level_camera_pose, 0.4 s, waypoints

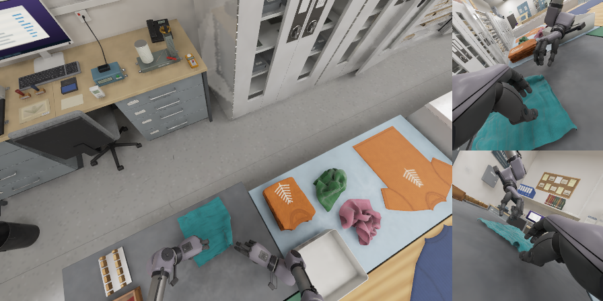R 78 988 -92, -62 75 23, -62 -64 45, 32, tips 17 38 125, 24 85 126, 5 85 125, -11 40 66, -27 37 59. L -116 950 -88, 25 96 -8, -82 17 -55, 36, tips 15 -22 125, 23 -72 125, 5 -72 126, -11 -40 66, -27 -38 59. Base. Camera 1819, 0 91 41, 100 0 0
R519747227438575523438436545032t500500500i500500500m500500500r500500500l500500500 L471738228525596492418517445036t500500500i500500500m500500500r500500500l500500500 B500500500

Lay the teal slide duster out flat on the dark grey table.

R517747228437575518435436540033 L471738228526596492418517445036m500499500 B500498458
